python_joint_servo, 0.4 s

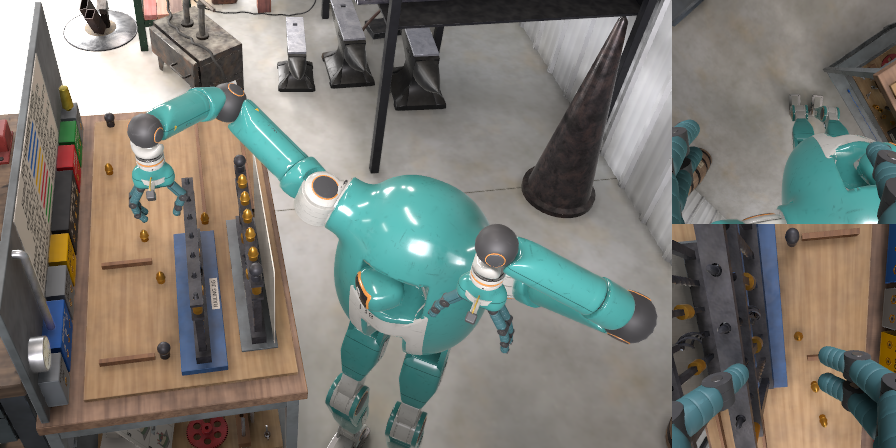R joints 95 129 -65 103 -63 108 -123, 247 -540 1171, 2 4 -100, 59 -81 -2, 55, tips 0 -37 145, 12 35 147, -12 35 146. L joints 132 80 -65 112 -42 113 -15, 276 208 1275, 0 0 -100, 0 -100 0, 126, tips 0 75 145, 12 -74 147, -12 -74 147. Torso joints 472. Base. Camera 1161 297 2446, -62 -27 -73, -45 89 6
right.servo_j([1.662, 2.250, -1.142, 1.801, -1.106, 1.877, -2.155])
right.gripper.move(0.055)
right.move_thumb(0.000, -0.037, 0.145)
right.move_index(0.012, 0.035, 0.147)
right.move_middle(-0.012, 0.035, 0.146)
left.servo_j([2.312, 1.398, -1.133, 1.961, -0.728, 1.976, -0.260])
left.gripper.move(0.126)
left.move_thumb(0.000, 0.075, 0.145)
left.move_index(0.012, -0.074, 0.147)
left.move_middle(-0.012, -0.074, 0.147)
torso.move(0.472)
base.move(0.000, 0.000, 0.000)

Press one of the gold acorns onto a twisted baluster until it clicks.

right.servo_j([1.568, 2.300, -1.318, 1.806, -1.154, 1.653, -2.096])
right.move_thumb(0.000, -0.038, 0.145)
